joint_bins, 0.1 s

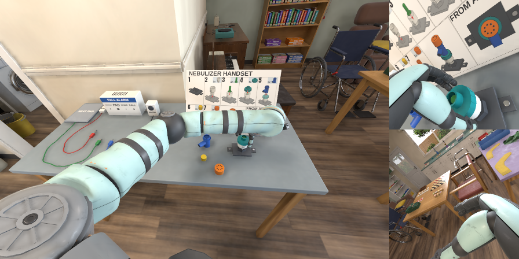R joints -49 91 90 144 -148 93 -42, 385 -386 410, 93 27 -23, 21 -94 -28, 81, tips 13 -10 103, 18 89 104, 3 90 105. L joints 79 28 -66 76 87 -129 155, 593 103 71, 0 0 -100, -64 -77 0, 62, tips 13 -2 105, 18 -77 106, 4 -77 106. Torso joints 243. Base. Head 30 36. Camera 134 43 534, 61 40 -68, 50 -86 -6

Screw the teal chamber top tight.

128 128 128 128 128 128 128 255 128 128 128 128 128 128 128 128 128 128 128 128 128 128 128 128 164 128 124 128 128 132 128 128 132 128 128 128 128 128 128 128
